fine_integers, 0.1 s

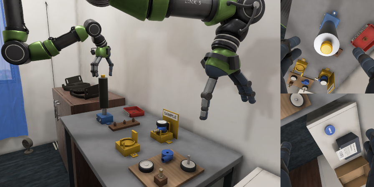R 705 -327 240, 24 -3 -97, 97 1 24, 126, tips 0 -75 146, 12 74 147, -12 74 147. L 434 267 274, -4 -3 -100, 78 62 -5, 92, tips 0 55 146, 12 -54 147, -12 -54 147. Base. Camera 354 -679 366, 29 93 -21, 96 -29 1
70545,-32679,23960,20716,20888,2162,12610,0,-7486,14558,1151,7364,14674,-1152,7364,14674,43359,26661,27352,-13545,-28095,709,9173,0,5487,14563,1151,-5406,14655,-1151,-5386,14651,0,0,0

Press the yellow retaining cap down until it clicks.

70527,-32668,23976,20710,20881,2170,12610,0,-7483,14560,1152,7360,14675,-1151,7360,14675,43180,26515,26001,-13645,-28302,32,9209,0,5516,14559,1151,-5402,14685,-1152,-5404,14701,2,-3,-2
